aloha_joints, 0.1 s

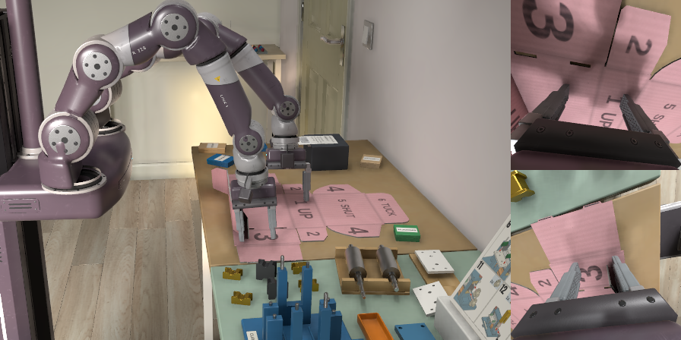R joints -1 27 25 104 6 19 -92, 439 -177 24, 9 4 -100, -99 5 -9, 58. L joints -12 50 11 78 19 40 -93, 530 43 17, 0 -22 -98, 100 0 0, 93. Torso joints 603. Base. Camera 327 -1465 646, 8 94 -34, 100 -8 1
[-0.204, 0.875, 0.186, 1.361, 0.334, 0.704, -1.622, 0.99, -0.012, 0.471, 0.437, 1.811, 0.105, 0.337, -1.605, 0.62, 0.603, 0.000, 0.000, 0.000]

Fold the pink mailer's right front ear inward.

[-0.203, 0.903, 0.195, 1.349, 0.351, 0.690, -1.645, 1.00, 0.004, 0.509, 0.419, 1.752, 0.267, 0.394, -1.588, 0.38, 0.602, 0.000, 0.000, 0.000]
